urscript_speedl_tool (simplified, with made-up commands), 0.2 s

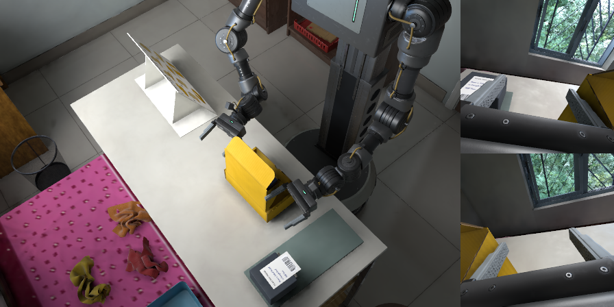R -159 1340 904, -67 13 -73, -74 3 68, 108. L 59 1339 628, -87 13 -47, -48 -2 88, 108. Base. Camera 1522, -6 84 54, 100 7 0

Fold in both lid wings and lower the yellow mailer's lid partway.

right: speedl(in_tool([-0.053, -0.018, -0.097, -0.01, -0.10, 0.04]), a=5)
right: rq_move(1)
left: speedl(in_tool([-0.052, 0.014, -0.095, 0.01, -0.11, -0.02]), a=5)
left: rq_move(0)
set_base([0.000, 0.000, 0.00])
